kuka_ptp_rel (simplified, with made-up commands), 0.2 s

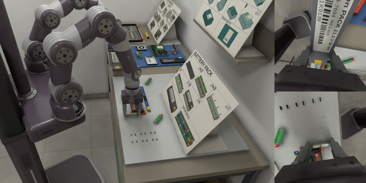R joints 4 3 50 106 -13 24 -57, 338 -231 36, -4 -9 -99, -90 43 0, 59. L joints 2 32 23 82 22 55 -132, 472 133 87, -15 -31 -94, 90 -43 0, 59. Torso joints 687. Base. Camera -123 -879 781, 48 63 -61, 82 -58 4

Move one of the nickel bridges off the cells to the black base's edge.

R: PTP_REL {A1 0.06, A2 -0.15, A3 -0.12, A4 0.12, A5 0.06, A6 0.13, A7 -0.12}
R: GRIP(65.9)
L: PTP_REL {A1 0.01, A2 -0.07, A3 0.03, A4 0.07, A5 0.01, A6 -0.04, A7 -0.04}
L: GRIP(48.8)
